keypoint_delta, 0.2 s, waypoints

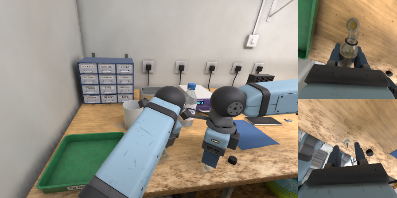R 196 311 309, 0 100 0, 54 0 84, 39. L 38 310 344, -10 97 22, 91 0 41, 38. Camera 363, 2 41 91, 100 -5 0

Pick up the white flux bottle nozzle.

R500505500 L500500500496500498504500502
